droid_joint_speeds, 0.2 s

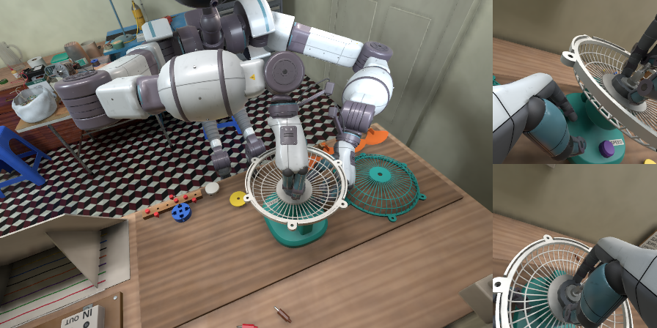R joints 140 25 -94 97 66 -95 96, 818 -3 971, 0 0 -100, 90 -44 0, 27, tips 21 24 153, 23 88 155, 9 55 79. L joints 99 53 -65 107 77 -42 71, 792 67 860, -10 -80 -60, -99 1 15, 18, tips 21 -31 153, 22 -85 156, 9 -54 93. Torso joints 272. Base. Camera 1143 -180 1454, -67 14 -73, 35 93 -13

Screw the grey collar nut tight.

[-0.01, -0.12, 0.01, -0.12, 0.05, -0.29, 0.39, 0.90, 0.000, 0.000, 0.000, 0.000, 0.000, 0.000, 0.000, 0.000, 0.000, 0.00, 0.00, 0.00, 0.00, 0.00, 0.00, 0.00, 0.79, 0.000, 0.000, 0.000, 0.005, 0.003, -0.004, 0.000, 0.000, 0.000, 0.000, 0.000, 0.000, 0.00]
